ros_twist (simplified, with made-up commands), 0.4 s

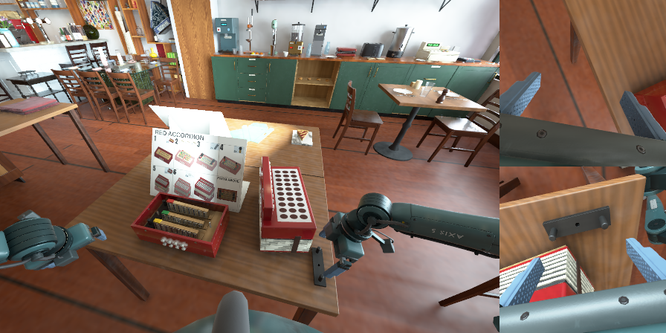R 370 -247 98, 6 25 -97, -96 26 1, 110. L 417 454 124, 38 30 -87, 61 -79 -1, 107. Base. Head -4 38. Camera 115 -6 629, 78 -6 -62, -7 -100 0

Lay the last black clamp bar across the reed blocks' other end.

right_twist: {linear: {x: 0.010, y: -0.001, z: -0.057}, angular: {x: 0.00, y: 0.00, z: 0.01}}
right_gripper: {position: 0.110}
left_twist: {linear: {x: 0.000, y: 0.000, z: 0.000}, angular: {x: 0.00, y: 0.00, z: 0.00}}
left_gripper: {position: 0.107}
cmd_vel: {linear: {x: 0.000, y: 0.000}, angular: {z: 0.000}}
head: {pan: 0.00, tilt: 0.00}
